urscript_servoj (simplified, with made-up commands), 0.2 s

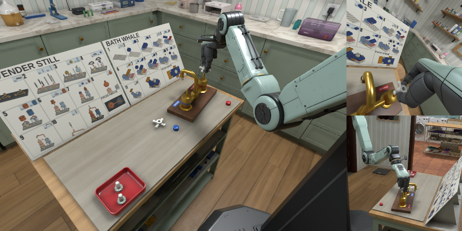R joints 87 24 96 -6 -81 8, 113 -648 161, 0 -4 -100, -10 -99 4, 9, tips 20 35 149, 21 72 150, 8 54 76, -13 52 68. Torso joints 631. Base. Camera 466 115 561, -20 -73 -65, -97 23 4
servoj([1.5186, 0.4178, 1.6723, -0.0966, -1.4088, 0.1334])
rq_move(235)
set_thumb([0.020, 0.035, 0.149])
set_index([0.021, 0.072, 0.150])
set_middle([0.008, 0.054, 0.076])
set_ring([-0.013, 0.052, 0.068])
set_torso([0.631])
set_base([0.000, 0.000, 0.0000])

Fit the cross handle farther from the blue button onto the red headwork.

servoj([1.5184, 0.4118, 1.6700, -0.0966, -1.3927, 0.1288])
rq_move(255)
set_thumb([0.021, 0.046, 0.146])
set_index([0.023, 0.061, 0.147])
set_base([0.000, 0.000, 0.0001])
